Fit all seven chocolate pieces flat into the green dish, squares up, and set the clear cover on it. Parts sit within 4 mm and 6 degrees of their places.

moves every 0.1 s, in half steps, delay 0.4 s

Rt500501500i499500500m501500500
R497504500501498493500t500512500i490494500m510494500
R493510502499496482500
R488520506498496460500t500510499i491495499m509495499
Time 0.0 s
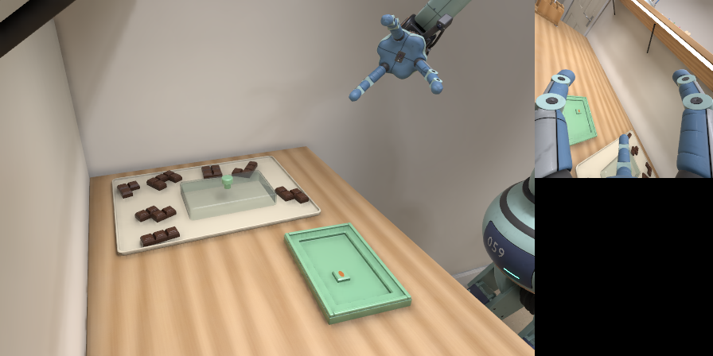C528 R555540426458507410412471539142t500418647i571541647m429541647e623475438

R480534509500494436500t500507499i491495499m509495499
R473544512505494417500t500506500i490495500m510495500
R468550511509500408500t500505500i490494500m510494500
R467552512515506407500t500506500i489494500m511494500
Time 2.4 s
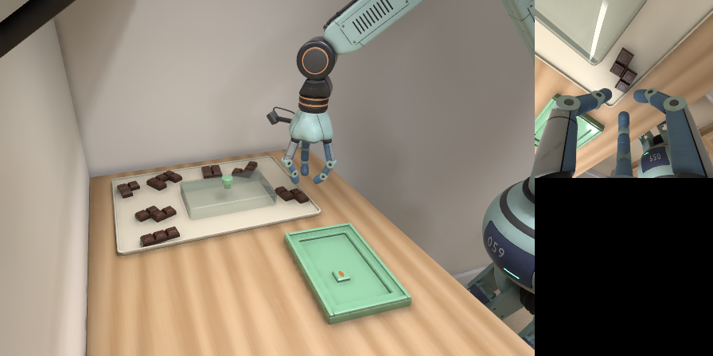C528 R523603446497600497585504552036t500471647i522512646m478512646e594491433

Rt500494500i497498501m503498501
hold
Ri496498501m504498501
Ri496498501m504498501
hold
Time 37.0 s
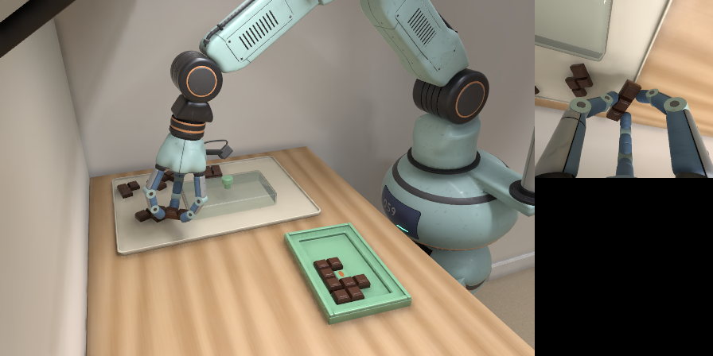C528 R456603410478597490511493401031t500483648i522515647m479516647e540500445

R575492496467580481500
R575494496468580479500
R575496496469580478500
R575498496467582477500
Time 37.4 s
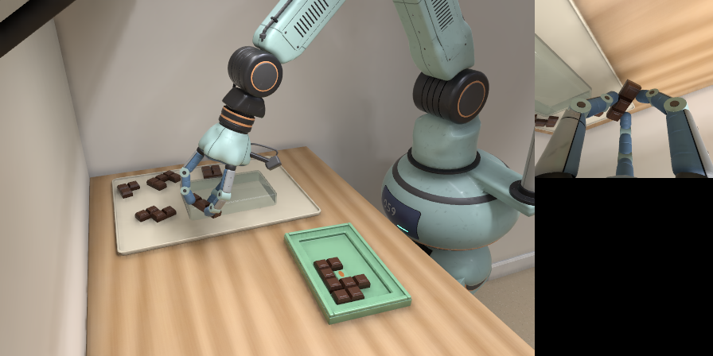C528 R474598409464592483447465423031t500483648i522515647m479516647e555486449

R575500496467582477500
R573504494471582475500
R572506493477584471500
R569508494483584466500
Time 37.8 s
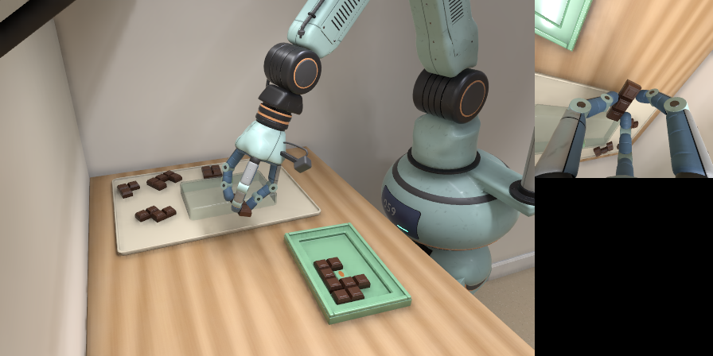C528 R491597408466592481410463478031t500483648i522515647m479516647e565480452

R565512495491584463500
R558516495501584460500
R552520493510582462500
R542524492515572468500
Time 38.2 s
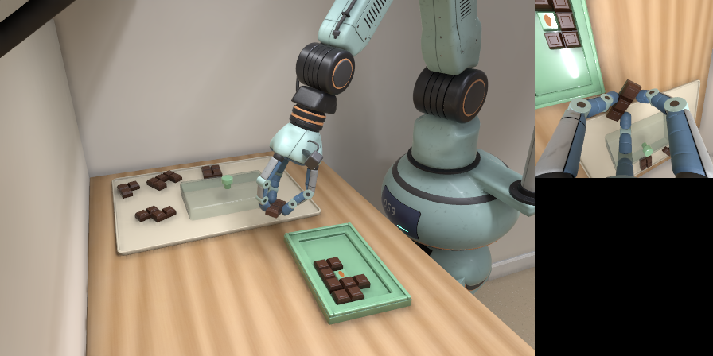C528 R507598407472594482412482543031t500483648i522515647m479516647e572477454

R529528495514560476500
R517530498508536486500
R508528499504516495500
R503516500
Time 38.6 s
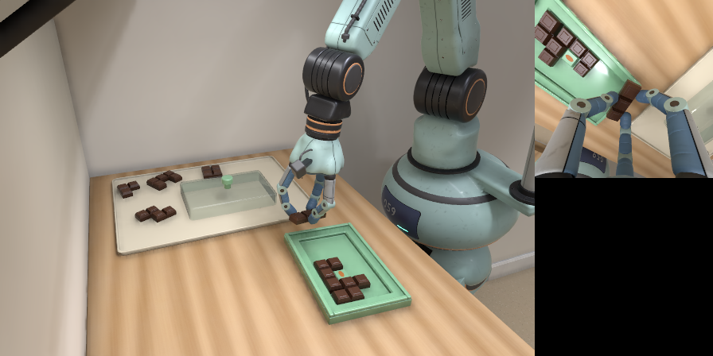C528 R520602406492600497452499588031t500483648i522515647m479516647e571478451

hold
hold
hold
hold
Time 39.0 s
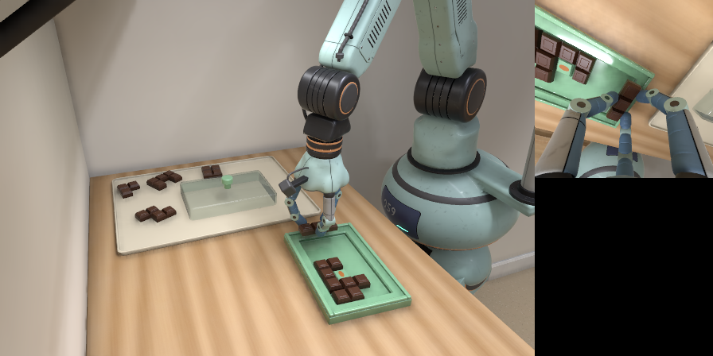C528 R524608406501600504474497596031t500483648i522515647m479516647e566482445

R500502500
R502506497502500501500
R505510497506500502500
R505510497506498502500
R504510498504498501500
R501510498
R500510500
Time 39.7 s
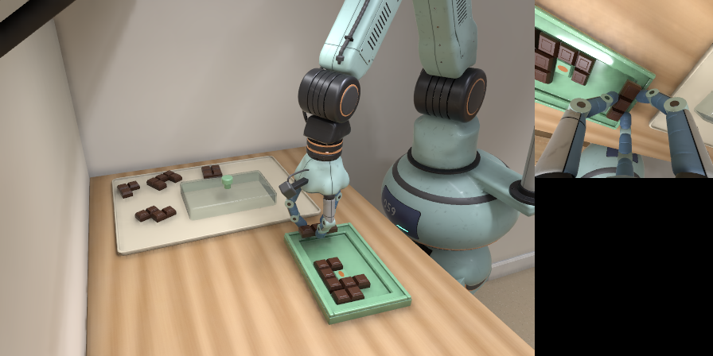C528 R524608405500600504474496596031t500483648i522515647m479516647e566482444

R500510500
R500510500
R500510500
R500508500
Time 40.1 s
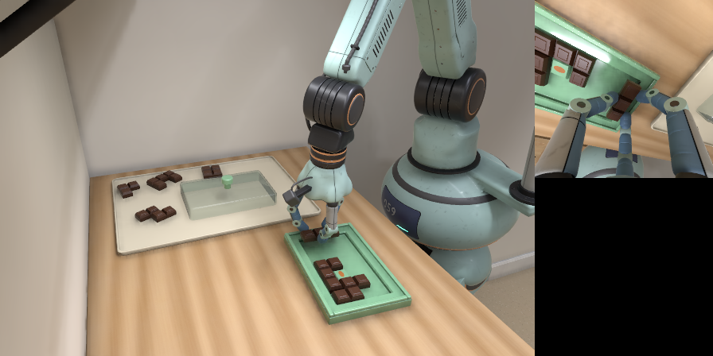C528 R525610405499600507473493596031t500483648i522515647m479516647e565484442

hold
R500500500i498494499
hold
R500500500
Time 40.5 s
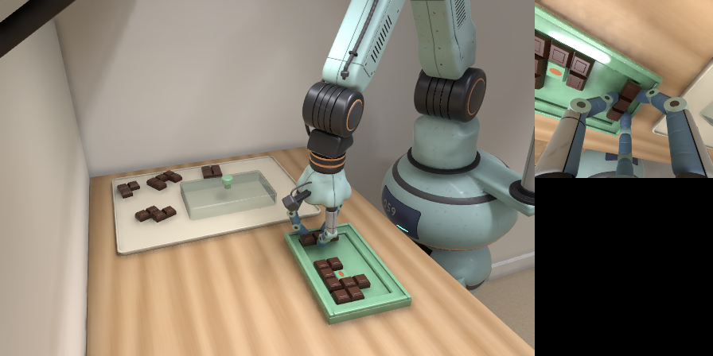C528 R524613405499600507473493596031t500483648i522515647m479516647e564484441

Ri498493499
hold
hold
Rt500496499i506497499m494497500
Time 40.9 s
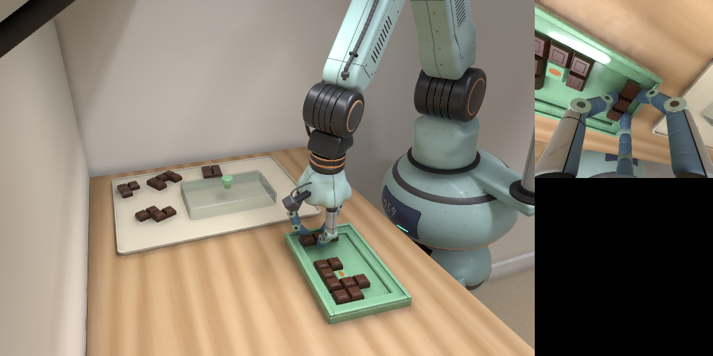C528 R524613405499600507473493596031t500483648i521516647m479516647e564484441

Ri507496499m493496499
Rt500496499m493496499
Rt500496498i505497499m495497499
Rt500496499i502499500m498499500
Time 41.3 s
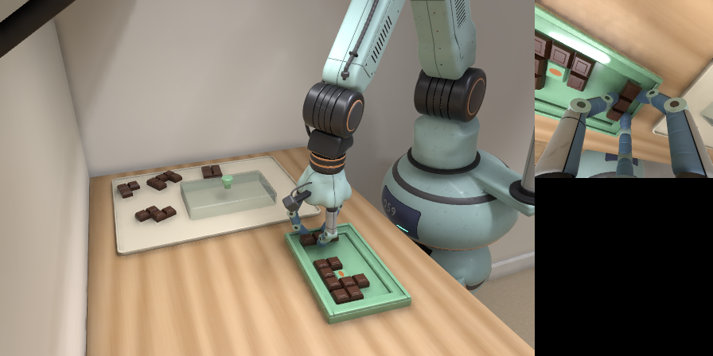C528 R524613405499600507473493596031t500483648i522516647m479516647e564484441

Rt500496498i498501500m502502500
Rt500493500i496502501m504503501
Rt500491501
Rt500490501i498501500
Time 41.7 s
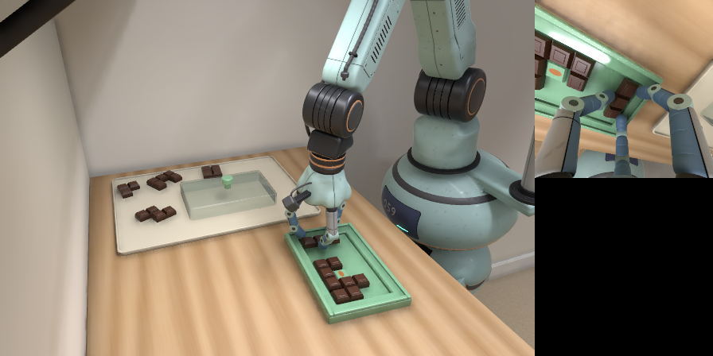C528 R524613405499600507473493596041t500476646i529512646m471511646e564484441

hold
Rt500497500m501500500
hold
Rt500508500
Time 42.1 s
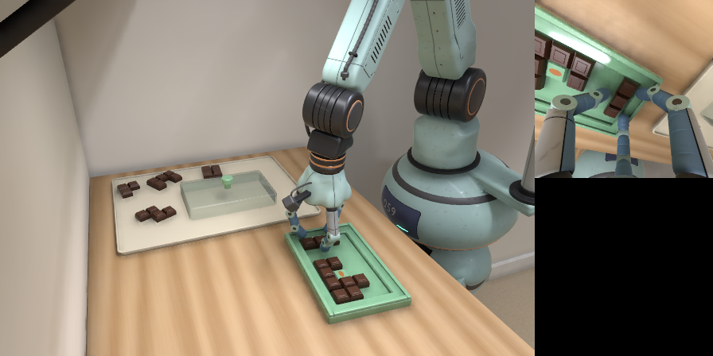C528 R524613405499600507473493596045t500467647i526514647m474514647e564484441

Rt500505502
Rt500505501
Rt500507500
Rt500509499
Rt500508499
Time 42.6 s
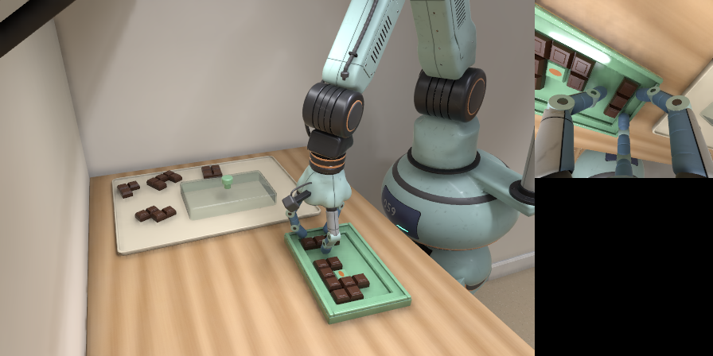C528 R524613405499600507473493596046t500464647i525514646m475514647e564484441

Rt500507499
hold
Rt500503500
hold
